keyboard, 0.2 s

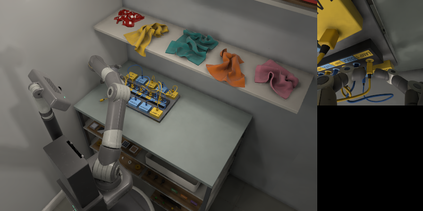R -237 1318 1430, 54 78 31, -44 -5 89, 16, tips 0 -20 158, 30 124 157, 0 18 160, -30 120 161. Base. Camera 1381, 0 74 67, 100 0 0

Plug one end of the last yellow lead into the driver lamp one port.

> a2 r5 k4 j10 x1 ring 0 -1 1
